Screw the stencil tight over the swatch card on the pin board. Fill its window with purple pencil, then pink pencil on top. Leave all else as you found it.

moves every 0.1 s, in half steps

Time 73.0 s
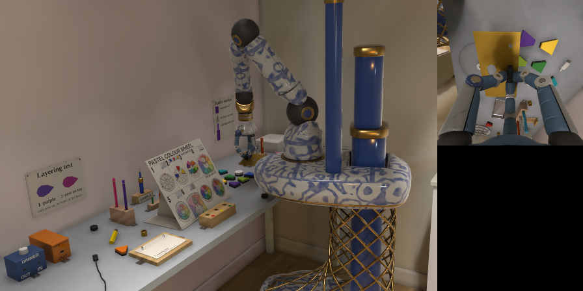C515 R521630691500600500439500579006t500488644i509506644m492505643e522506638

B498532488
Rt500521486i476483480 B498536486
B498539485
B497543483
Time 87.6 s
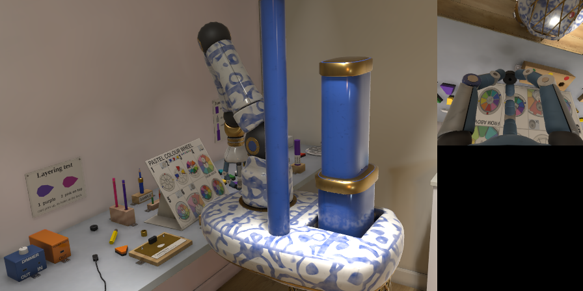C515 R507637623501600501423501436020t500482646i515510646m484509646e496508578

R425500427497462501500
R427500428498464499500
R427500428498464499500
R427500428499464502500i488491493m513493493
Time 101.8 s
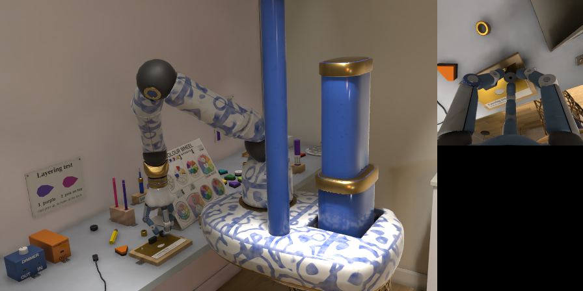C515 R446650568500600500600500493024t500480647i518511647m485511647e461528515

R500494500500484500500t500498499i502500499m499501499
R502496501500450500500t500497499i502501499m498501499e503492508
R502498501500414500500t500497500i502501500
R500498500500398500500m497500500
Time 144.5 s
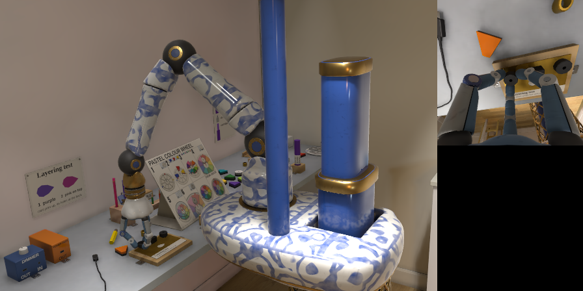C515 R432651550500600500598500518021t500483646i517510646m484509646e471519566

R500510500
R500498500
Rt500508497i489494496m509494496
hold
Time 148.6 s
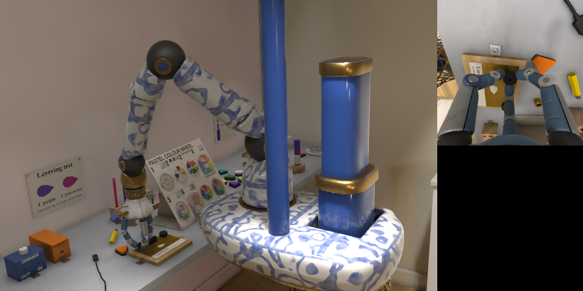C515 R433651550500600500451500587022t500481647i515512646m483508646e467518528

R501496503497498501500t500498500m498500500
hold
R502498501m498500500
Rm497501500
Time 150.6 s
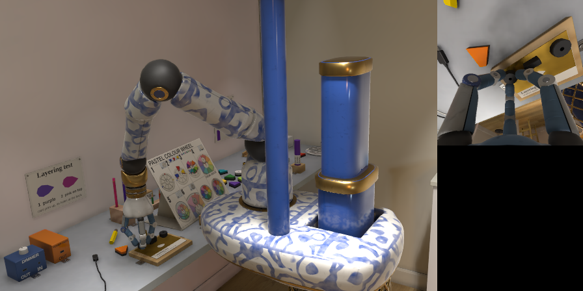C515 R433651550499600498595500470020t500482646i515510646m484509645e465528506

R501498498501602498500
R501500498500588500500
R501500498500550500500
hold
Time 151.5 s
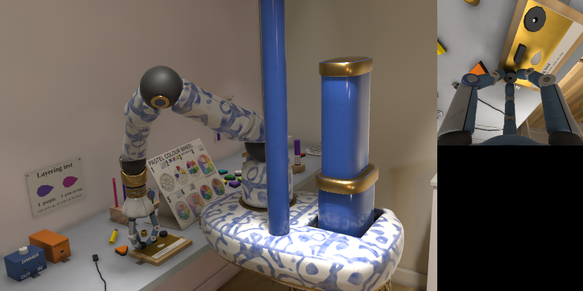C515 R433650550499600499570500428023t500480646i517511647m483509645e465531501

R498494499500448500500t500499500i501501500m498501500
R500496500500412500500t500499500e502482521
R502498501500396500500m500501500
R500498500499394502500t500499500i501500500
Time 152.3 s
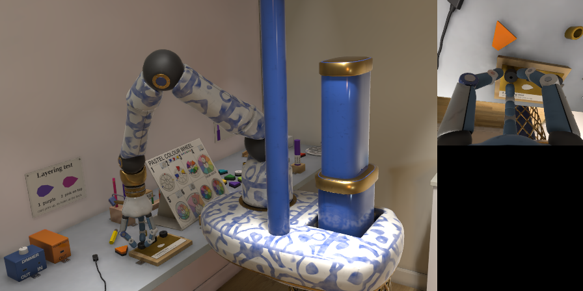C515 R432650550500600499578501563028t500478646i518512647m481510646e466523513

R502500501499394502500i501500500m499501500e503484537
R500498500499394502500
R500498500500396500500
R500500500500394500500
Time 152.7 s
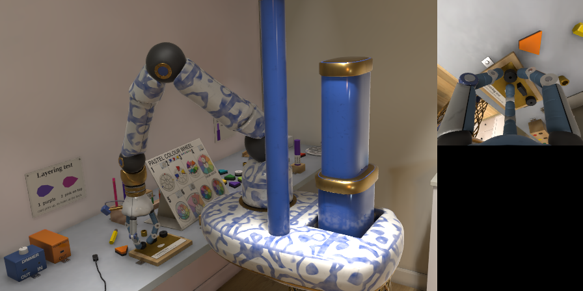C515 R433650550500600499507501600029t500478646i519512647m481511646e467519521

R500500500499394502500
R500498500499396502500
R502500501500396500500
R500500500500394500500
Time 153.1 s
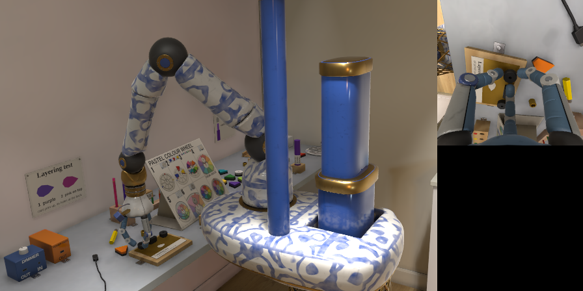C515 R433650550500600499432501574029t500478646i519512647m481511646e468516530

R500500500499394502500
R500500500499396502500
R500500500499396502500e503496528
R500498500499394502500
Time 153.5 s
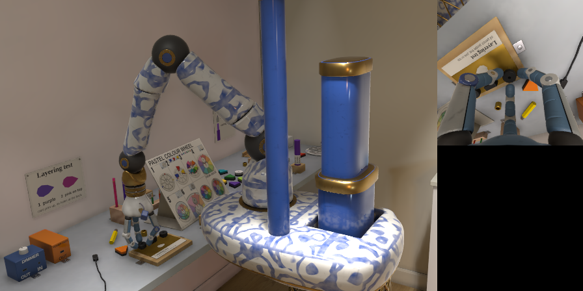C515 R432650550499600499400499501029t500478646i519512647m481511646e468515537

R500498500500394500500
R500500500500396500500
R500502500499396502500
R502500501499394502500
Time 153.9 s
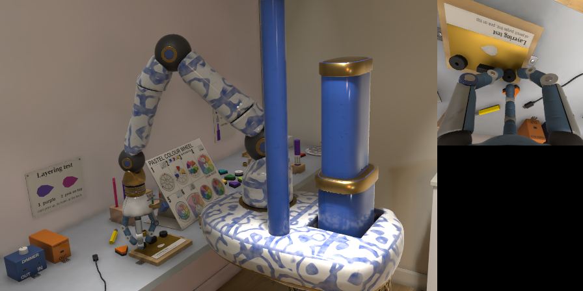C515 R432650550499600498431499428029t500478646i519512647m481511646e469515545

R502498501501394503500
R500500500501396503500
R500500500500396500500
R500500500500396500500
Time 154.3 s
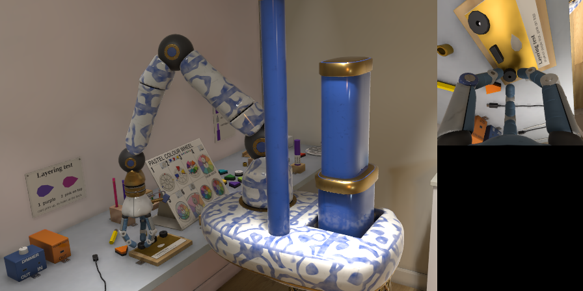C515 R432649550500600499506499400029t500478646i519512647m481511646e470515552

R500500500499396502500
R500500500499396502500e504504530
R500500500499396502500
R501502498499394502500
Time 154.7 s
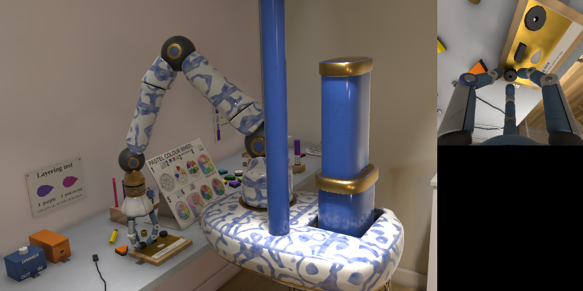C515 R432650550500600499576499435029t500478646i519512647m481511646e471516560

R502504501499394502500
R500504500499396502500
R500504500501396503500
R500502500501402503500
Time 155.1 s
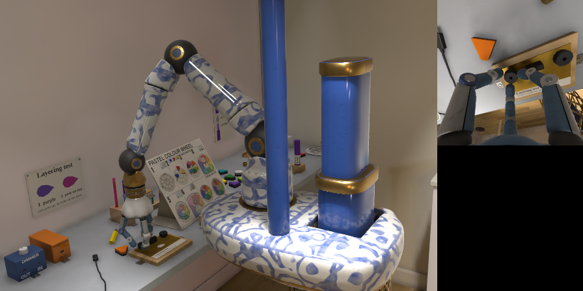C515 R432650550499600499599501511028t500478646i518513646m481511646e472519568

R500502500500440500500i502499500
Ri502498500
Ri501499500
hold
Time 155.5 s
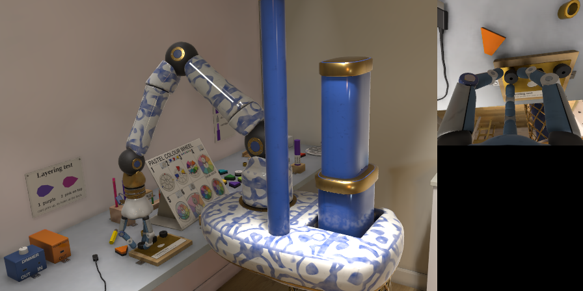C515 R432651550500600499596501528029t500478646i520511646m481511646e472520571

R500500500500504500500t500502500i498499500m502499500
R500500500500516500500t500504500i496498500m504498500
R500498500500534500500t500504500
R502498501500564500500t500504500i500501500m504498500e497488472
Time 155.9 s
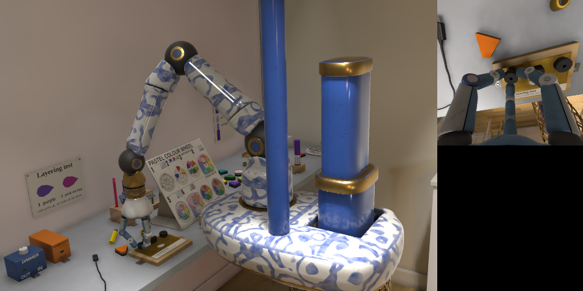C515 R432651550499600499600501508024t500481647i519509647m483510647e472520570

R500500500500590500500t500505500m499500500
R500500500499602497500t500503499i495499498m504497498
R503500499499604497500t500506497i489496496m509494495
R503500499501604498500t500509495i483493493m514492493
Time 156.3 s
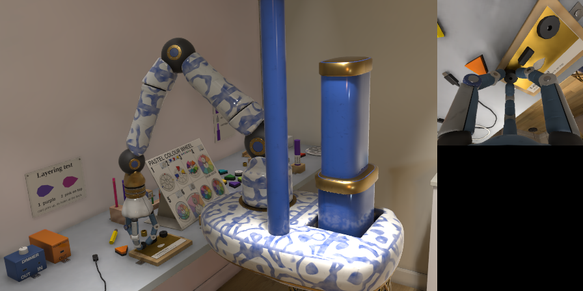C515 R432651550500600499577499436022t500482647i518509646m484508646e471517563

R501500498501604498500t500511494
R501500498501604498500i486494493m513495494e494492458
R501498498501604498500
R501498498501604498500t500510495
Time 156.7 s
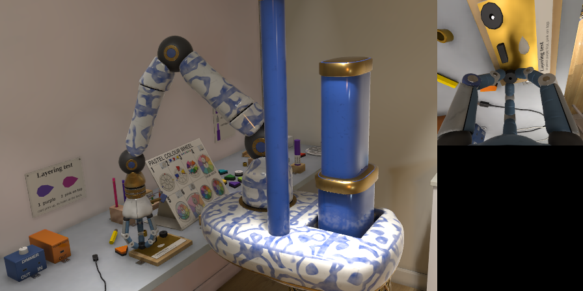C515 R432651550500600499507499400021t500482646i517508646m484508646e470516554

R501500498500604500500
R501498498498604499500
R501498498499604497500
R501498498501604498500
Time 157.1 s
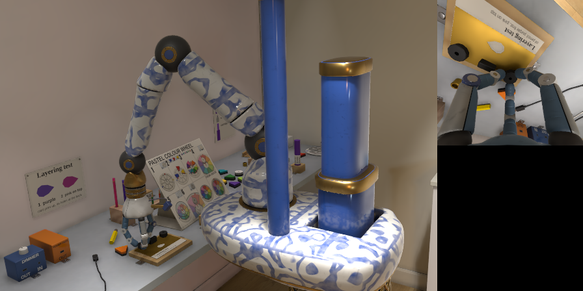C515 R432651550499600499433499426021t500482646i517508646m484508646e469515548

R501498498501604498500
R499498497499604497500e495500463
R499498497498602499500
R499498497500602500500
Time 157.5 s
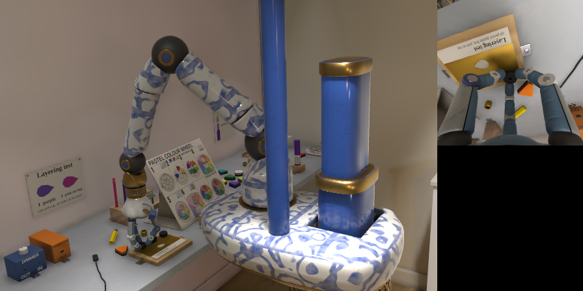C515 R433651550499600499400499497021t500482646i517509646m484508646e468515540

R499498497501604498500t500511495i488493494m514496494
R499498497501604498500
R499498497500604500500
R499498497500604500500
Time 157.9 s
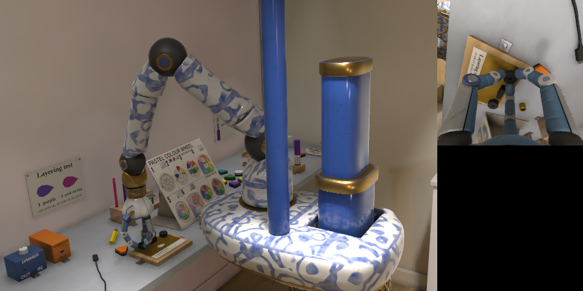C515 R433651550499600499429500570021t500482646i517508646m484509646e467516532

R498498499498602499500
R498498499498604499500e496512459
R498498499500604500500
R498500499501604498500
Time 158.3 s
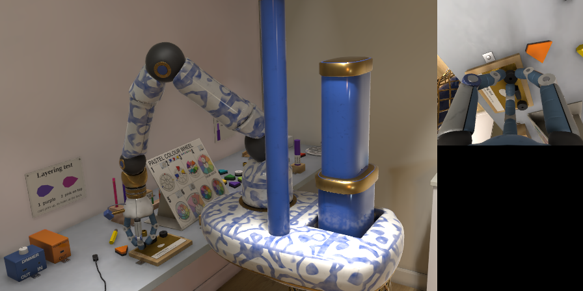C515 R433651550499600499501501600021t500483646i517509646m484510646e466519524

R498498499501604498500
R498498499500604500500
R498498499500604500500
R499498502500604500500m513493493
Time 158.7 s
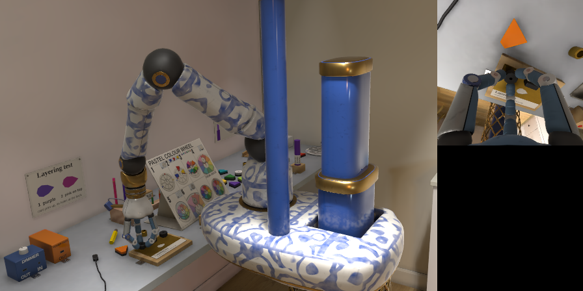C515 R433651550500600499573501568021t500483646i517509646m484510646e466522516

R500498500500604500500
R500498500498604499500e497522462
R500498500499604497500
R500498500501604498500
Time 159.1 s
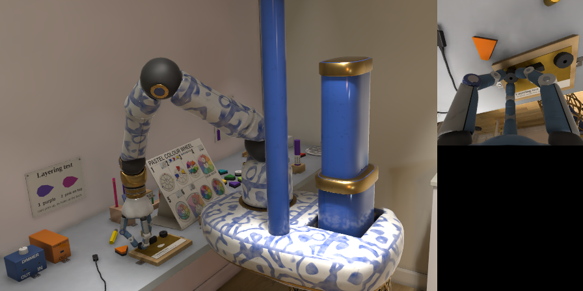C515 R433651550500600499600500495021t500483646i518509646m485510646e465527508

R500498500501604498500
R502498501500604500500
R502498501500596500500e501520472
R500498500500560500500i485493493
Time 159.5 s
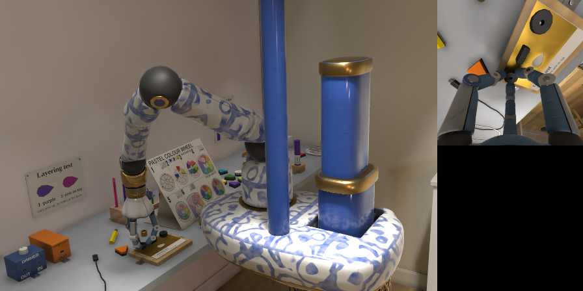C515 R433651550499600499571500430021t500483646i518508646m485509646e465531502

R501498498
hold
R501498498498500499500
hold
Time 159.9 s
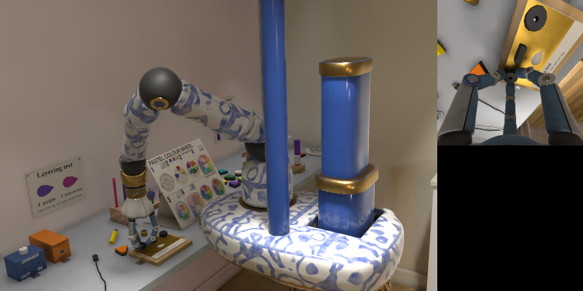C515 R433651550499600498568499427021t500483646i518508647m485509646e465532501

hold
Rt500507497i489495495m509495496
R503496499500498500500t500503499i496498499m503498499
R503494499500496500500t500499500i501500500m499500500
R501494498500486500500i501501500m499501500
R501494498500448500500t500499499i502501499m499502499
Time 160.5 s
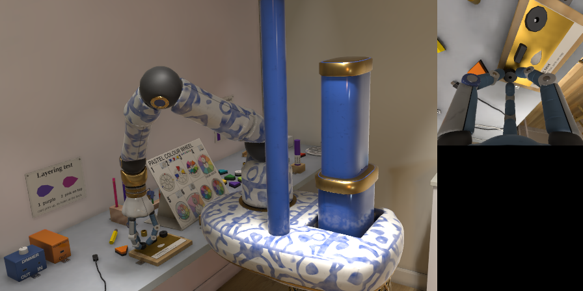C515 R433650550499600498571499430023t500480646i519509647m484509646e465531501

R500494500502412501500m498502500
R501498503502398501500t500499500i501501500
R500500500500394500500t500498500e501480527
R500498500499394502500t500498501i500502501m498500501
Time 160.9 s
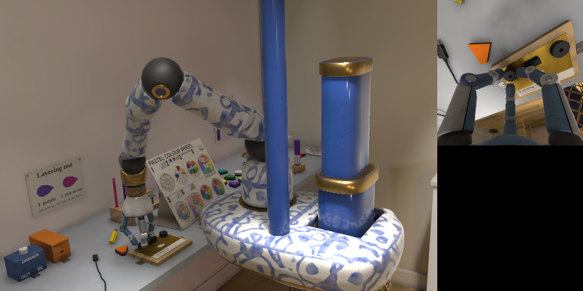C515 R433650550500600499600500496026t500480646i520510646m482511646e466526507

R502498501499394502500i500501500
R500500500501394503500e502482529
R498500499502394501500
R500500500500396500500
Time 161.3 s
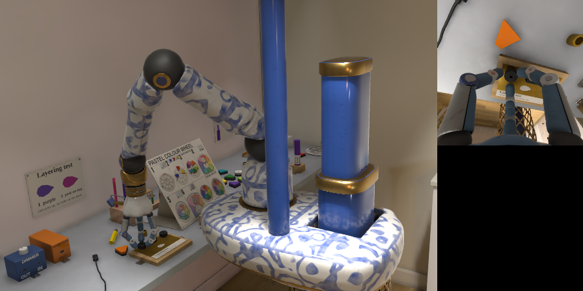C515 R433650550499600499571501571028t500478647i520511647m481511647e466522514

R502500501499394502500i500501500
R502498501499394502500
R500498500500396500500
R500500500500396500500
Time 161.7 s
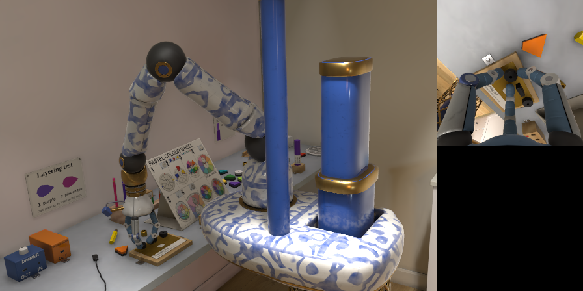C515 R433650550500600499497501600029t500478647i520511647m481511647e467518523

R500500500499394502500
R500500500499394502500
R499498502499396502500
R500500500500396500500e503494528
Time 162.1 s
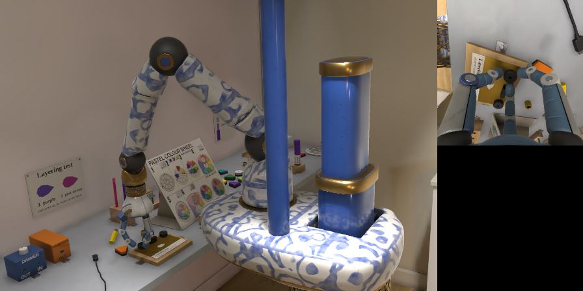C515 R433649550499600499425500566029t500478647i520512647m481511647e468516532

R500500500500394500500
R500500500499394502500
R502500501499396502500
R500500500499396502500
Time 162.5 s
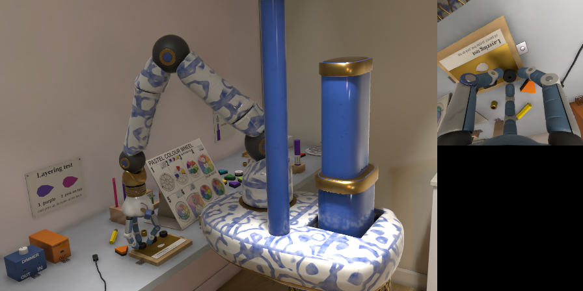C515 R433650550499600499400499491029t500478647i520512647m481511647e469515539

R500498500500396500500
R500498500502396501500
R500500500501396503500
R500500500499394502500
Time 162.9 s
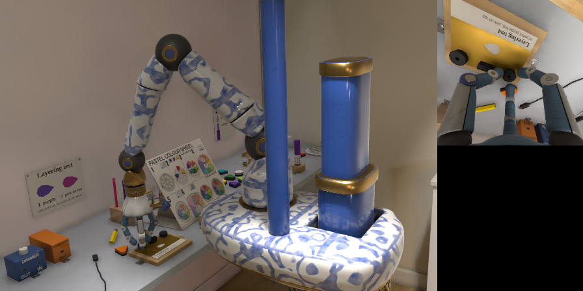C515 R432649550499600499438499421029t500478647i520512647m481511647e470514547

R500500500500394500500e502502529
R500500500500396500500
R500500500499396502500
R502500501499396502500
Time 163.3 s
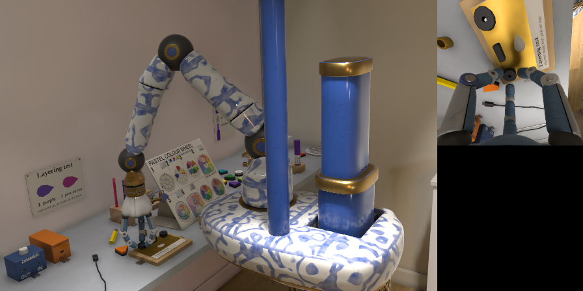C515 R432650550499600499516499401029t500478647i520512647m481511647e470515554

R503500499499396502500e505504528
R500500500499396502500
R499502502499396502500t500499500
R500504500499396502500
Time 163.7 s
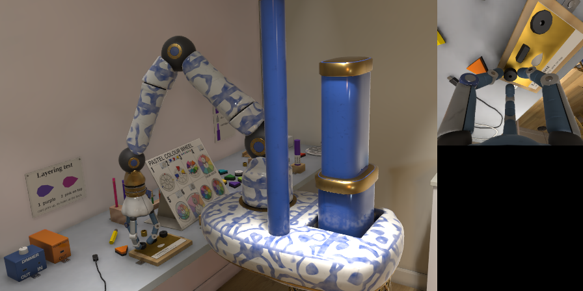C515 R432650550500600499583500444029t500478647i520512647m481511647e471517562

R500504500499394502500
R500502500501396503500
R502504501501404503500
R500502500500440500500
